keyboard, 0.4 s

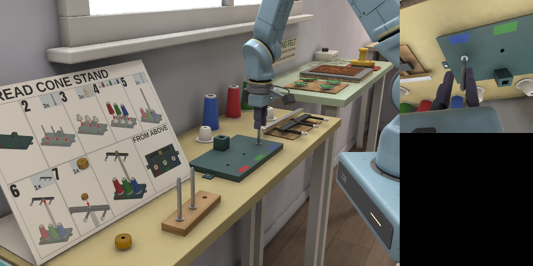R 156 344 1080, 0 100 0, -55 0 -84, 24. Camera 420, 0 32 95, 100 1 0

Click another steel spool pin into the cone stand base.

> a8 r39 s16
